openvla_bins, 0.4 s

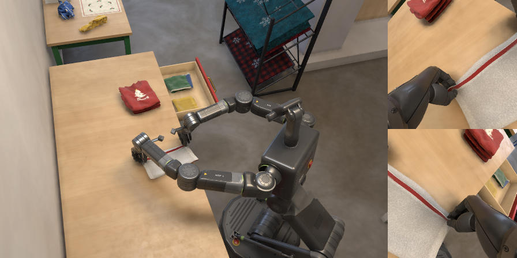R -51 83 1943, 15 83 55, -52 -40 75, 0, tips 15 42 125, 20 52 126, 4 50 126, -12 46 120, -27 49 110. L -261 167 1860, 8 83 55, 38 49 -79, 0, tips 16 -44 122, 22 -57 125, 4 -52 124, -12 -50 122, -28 -53 109. Base. Camera 2383, 6 -62 -78

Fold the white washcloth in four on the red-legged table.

126 124 129 128 128 128 16 126 106 135 129 145 133 127 138 130 128 135 129 128 134 128 126 124 128 128 128 128 40 126 149 134 129 115 132 128 118 130 128 120 128 128 120 128 128 128 128
